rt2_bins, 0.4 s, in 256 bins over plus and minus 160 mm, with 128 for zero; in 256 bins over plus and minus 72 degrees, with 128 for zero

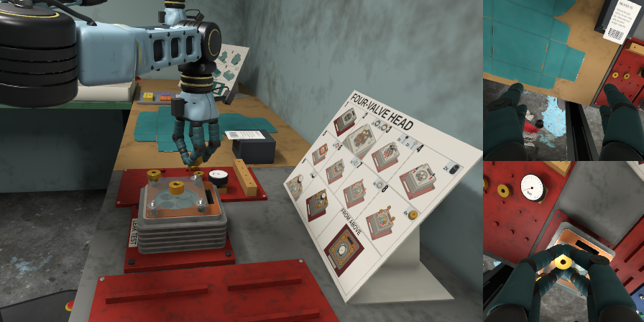R 401 -335 948, 0 0 -100, 26 -97 0, 0, tips 19 -5 131, 19 4 131, -19 6 131, -19 -6 131. L 518 134 1090, 0 0 -100, 0 -100 0, 112, tips 19 66 131, 19 -66 131, -19 -66 131, -19 66 131. Base. Camera 155 -934 1213, 47 80 -38, 87 -48 7

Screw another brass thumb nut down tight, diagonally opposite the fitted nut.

0 112 73 124 128 128 196 254 128 128 128 128 128 128 128 128 128 128 128 128 128 128 128 128 128 128 0 128 128 128 128 128 128 128 128 128 128 128 128 128 128 128
